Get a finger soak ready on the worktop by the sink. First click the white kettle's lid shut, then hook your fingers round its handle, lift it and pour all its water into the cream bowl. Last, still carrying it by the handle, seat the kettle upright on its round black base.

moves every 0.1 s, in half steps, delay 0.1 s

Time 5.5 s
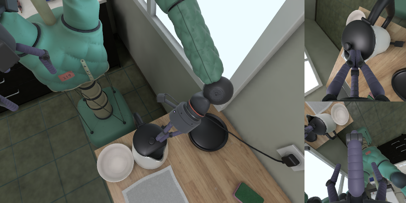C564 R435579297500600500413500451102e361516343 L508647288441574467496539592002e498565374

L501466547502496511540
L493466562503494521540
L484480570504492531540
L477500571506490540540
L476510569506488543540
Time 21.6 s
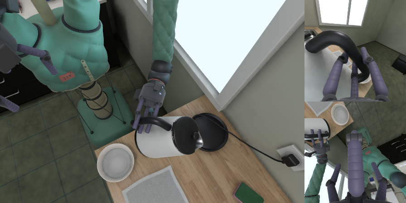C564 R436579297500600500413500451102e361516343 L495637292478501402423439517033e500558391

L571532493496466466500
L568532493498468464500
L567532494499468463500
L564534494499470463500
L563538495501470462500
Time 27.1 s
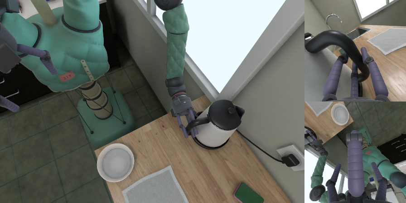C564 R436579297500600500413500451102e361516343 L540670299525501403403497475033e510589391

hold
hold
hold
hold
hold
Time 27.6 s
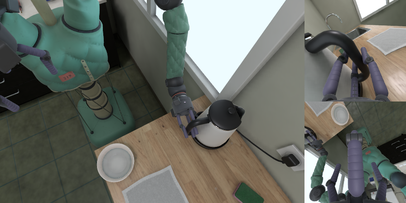C564 R436579297500600500413500451102e361516343 L540670299525501403403497475033e510589392

hold
hold
hold
hold
L496496501500500500539
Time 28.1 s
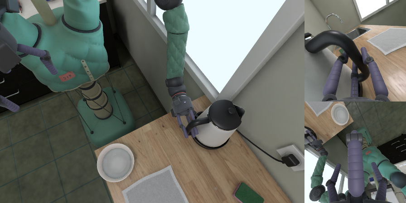C564 R436579297500600500413500451102e361516343 L540670299525501403403497475033e510589392

hold
L496496501
hold
hold
hold
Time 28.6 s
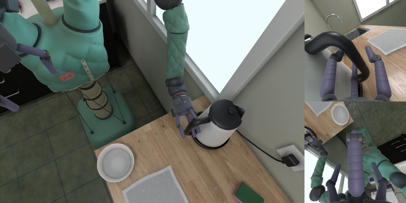C564 R435579297500600500413500451102e361516343 L540669299525501403403496475066e510588392

hold
hold
L495498507
L493498517497500503500
L488498535
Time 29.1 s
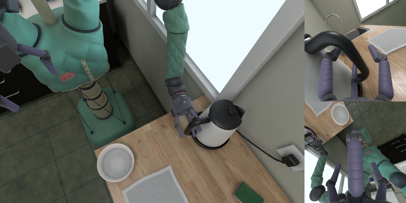C564 R436579297500600500413500451102e361516343 L539670300525501403403496475072e510589392

L482496558
L476488575
L465474584
L457456581
L449442575
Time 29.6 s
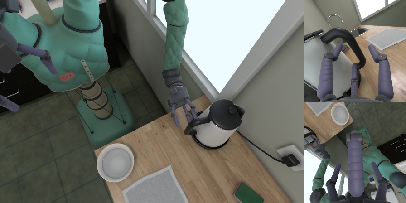C564 R436579297500600500413500451102e361516343 L535668312525500403403495475072e512586398

L448436562
L456444547
L468460531
hold
L493488507
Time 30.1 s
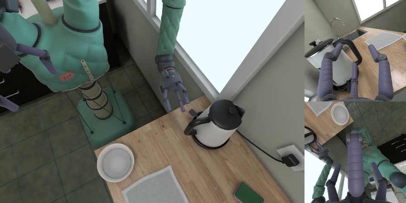C564 R435579297500600500413500451102e361516343 L527658323525500403403495475072e510574407

hold
hold
hold
L496496501
hold
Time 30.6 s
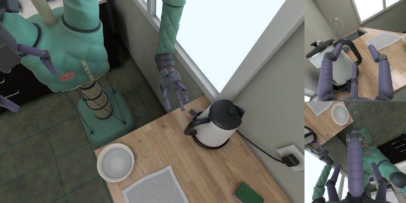C564 R436579297500600500413500451102e361516343 L527658323525500403403495475072e510573407

hold
hold
hold
hold
hold
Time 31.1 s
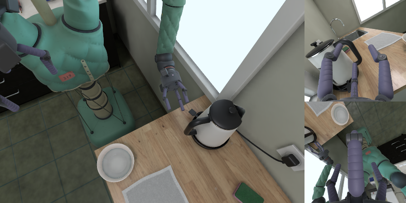C564 R436579297500600500413500451102e361516343 L527658323525500403403495475072e510573407

hold
hold
hold
hold
hold
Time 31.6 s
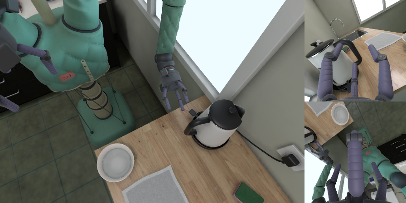C564 R436579297500600500413500451102e361516343 L527658323525500403403495475072e510573407

done
